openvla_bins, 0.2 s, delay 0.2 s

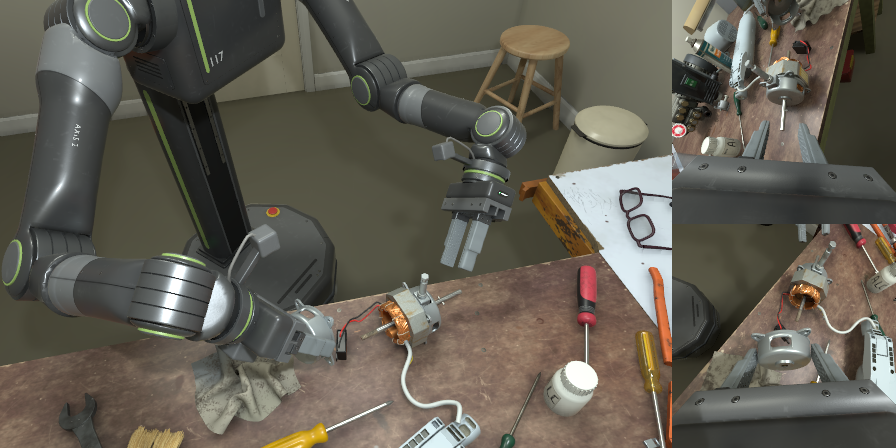R -43 142 581, 53 35 77, 72 29 -63, 72. L 186 55 683, -32 95 -6, -31 -5 95, 39. Camera 620, -5 -68 -73

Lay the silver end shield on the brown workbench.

121 128 129 104 113 119 145 130 117 128 128 128 128 89
